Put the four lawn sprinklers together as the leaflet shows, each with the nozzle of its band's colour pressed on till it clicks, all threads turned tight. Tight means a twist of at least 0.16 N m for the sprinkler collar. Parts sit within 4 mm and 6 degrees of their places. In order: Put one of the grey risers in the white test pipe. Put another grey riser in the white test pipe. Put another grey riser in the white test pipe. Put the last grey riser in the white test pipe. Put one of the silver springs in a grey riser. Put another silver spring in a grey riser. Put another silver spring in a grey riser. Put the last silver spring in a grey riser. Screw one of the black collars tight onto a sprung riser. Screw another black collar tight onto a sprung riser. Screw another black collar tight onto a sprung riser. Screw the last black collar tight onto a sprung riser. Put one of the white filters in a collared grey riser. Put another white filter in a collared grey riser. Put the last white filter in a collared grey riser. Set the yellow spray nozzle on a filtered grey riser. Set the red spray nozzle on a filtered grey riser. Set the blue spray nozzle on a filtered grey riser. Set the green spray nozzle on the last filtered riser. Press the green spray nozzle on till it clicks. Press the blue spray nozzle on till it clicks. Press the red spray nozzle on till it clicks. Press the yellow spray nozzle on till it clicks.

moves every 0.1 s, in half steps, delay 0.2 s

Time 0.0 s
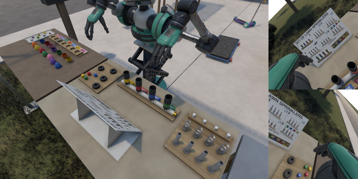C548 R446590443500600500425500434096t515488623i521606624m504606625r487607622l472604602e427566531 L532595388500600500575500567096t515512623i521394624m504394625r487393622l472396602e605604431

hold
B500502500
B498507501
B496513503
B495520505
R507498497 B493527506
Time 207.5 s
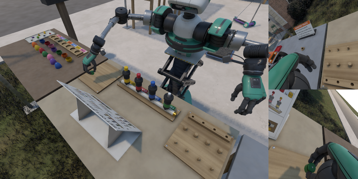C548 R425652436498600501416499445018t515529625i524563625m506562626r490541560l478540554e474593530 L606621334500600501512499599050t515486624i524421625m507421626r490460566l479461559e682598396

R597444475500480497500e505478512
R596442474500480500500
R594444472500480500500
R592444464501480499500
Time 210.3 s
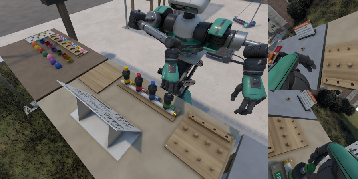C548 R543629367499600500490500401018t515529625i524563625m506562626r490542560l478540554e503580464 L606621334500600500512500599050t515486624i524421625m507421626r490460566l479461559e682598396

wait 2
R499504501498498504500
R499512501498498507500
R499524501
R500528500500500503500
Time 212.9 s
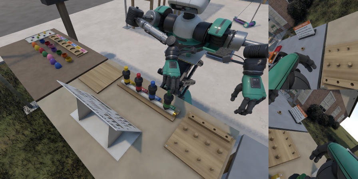C548 R544625362495595468492468406041t515519625i524575625m506575625r490541565l479539559e498577469 L606621334500600500512500599050t515486624i524421625m507421626r490460566l479461559e682598396

R502506493476500501500r500499501
R502510496486500500500
R503508497493500501500
hold
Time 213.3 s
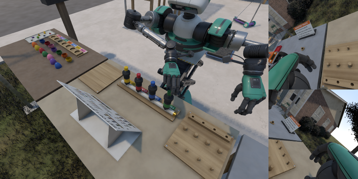C548 R544626360495588452492452413041t515519625i524575625m506575625r490540566l479539559e495582470 L606621334500600500512500599050t515486624i524421625m507421626r490460566l479461559e682598396

hold
hold
Rt504502500i500504500m500500501
Rt528515498i501520499m500510502r500499505l500500502
Rt548537486i502541493m500533503r498509535l500499514
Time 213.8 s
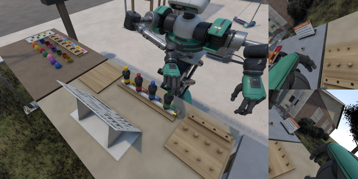C548 R544626360494587451492451413041t516519625i524575625m506575625r490540566l479539559e495583470 L606621334500600500512500599050t515486624i524421625m507421626r490460566l479461559e682598396

Rt548556469i502556478m499563487r494551554l493522540
Rt521564456i501546475m498562477r493595532l482565537
Rt495552461i500524483m498537481r494589501l482578513
Ri500509492m499514489r498556478l487561486
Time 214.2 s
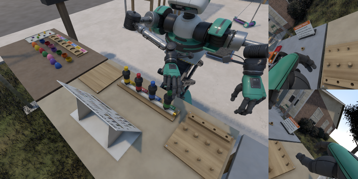C548 R544626360494587451492451413046t572572597i526632608m506635617r484587622l473560600e495583470 L606621334500600500512500599050t515486624i524421625m507421626r490460566l479461559e682598396

Rt493511490i501505495m499507494l496523487
Rt494505497m500506494r500509492l500507493
R500512500l500504496
R500536500t496502501i500500499r500502498
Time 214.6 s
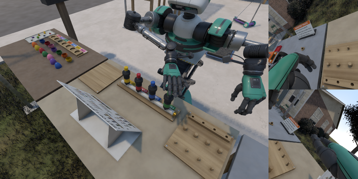C548 R544626360494587451492451413030t560602574i527643598m504652604r482643600l460619589e495583470 L606621334500600500512500599050t515486624i524421625m507421626r490460566l479461559e682598396

R500556500t498500502
R500564500501500499500t499500501
R500564500t501500500
R501562501
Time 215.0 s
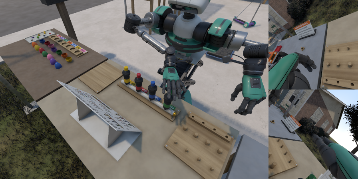C548 R544636360494587451492451413029t556604575i527643597m505653602r482645598l460623585e495588469 L606621334500600500512500599050t515486624i524421625m507421626r490460566l479461559e682598396

R501558501
R500550500t499500500
R500540500
R499530501
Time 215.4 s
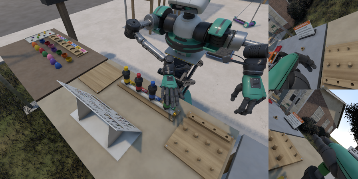C548 R545648360495587452492451413030t557603574i527643597m505653602r482645598l460623585e495596467 L606621334500600500512500599050t515486624i524421625m507421626r490460566l479461559e682598396

R499524501
R500522500
R500526500
R499530501
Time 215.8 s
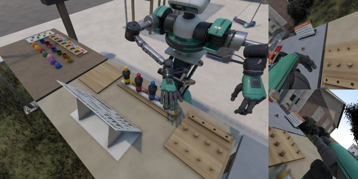C548 R545652360494587451492451413030t556604574i527643597m505653602r482645598l460623585e495599467 L606621334500600500512500599050t515486624i524421625m507421626r490460566l479461559e682598396

R499534501e503510497
R499538499e506500495
R499538499e506500495
Re503508497
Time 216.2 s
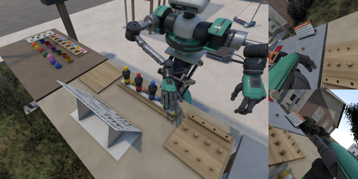C548 R545653360494587452493452413030t556604574i527643597m505653602r482645598l460623585e496597466 L606621335500600500512500599050t515486624i524421625m507421626r490460566l479461559e682598396

hold
hold
hold
R496524493
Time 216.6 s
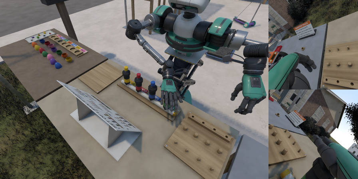C548 R545653360494588452493452413030t556604574i527643597m505653602r482645598l460623585e497595466 L606621335500600500512500599050t515486624i524421625m507421626r490460566l479461559e682598396

R496518490
R496510487
R499500490
R497474491
R496448498
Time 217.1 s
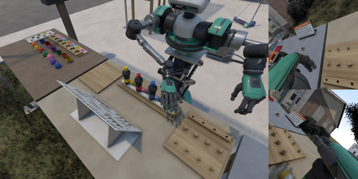C548 R544653359494588452492452413030t556604574i527643597m505653602r482645598l460623585e497595465 L606621334500600500512500599050t515486624i524421625m507421626r490460566l479461559e682598396

R478450523499496499500
R456476549500492500500
R435494566500492500500
R431498570500492500500
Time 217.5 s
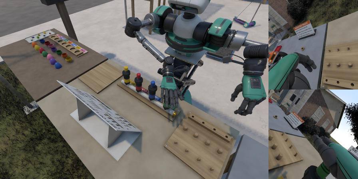C548 R542645361495587451494451413030t556604574i527643597m505653602r482645598l460623585e492590471 L606621334500600501512499599050t515486624i524421625m507421626r490460566l479461559e682598396

R437504567501492499500
R446510559501492499500e461496572
R466522537e476510544
R484532515e485536519
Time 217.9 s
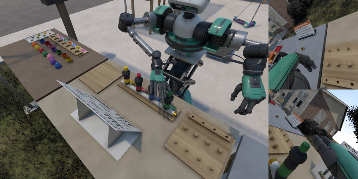C548 R528646375498587451498451413030t556604574i527643597m505653602r482645598l460623585e482589487 L606621334500600501512499599050t515486624i524421625m507421626r490460566l479461559e682598396

R497532503e490556510
R497528500e491564511
R500522500e494564511
R499526501500500500500e497566511
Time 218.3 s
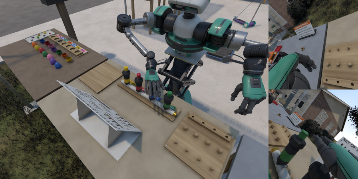C548 R525651378499587452500452413030t556604574i527643597m505653602r482645598l460623585e479599490 L606621334500600501512499599050t515486624i524421625m507421626r490460566l479461559e682598396

R497528500e500562511
R496532498e501560510
R497536500e504560510
R497538500e504556510
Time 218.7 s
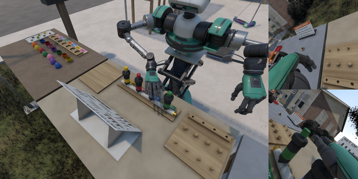C548 R526652378499587451501451413030t556604574i527643597m505653602r482645598l460623585e479608492 L606621334500600500512500599050t515486624i524421625m507421626r490460566l479461559e682598396

R496536498e505542506
Re503530506
hold
R496532498
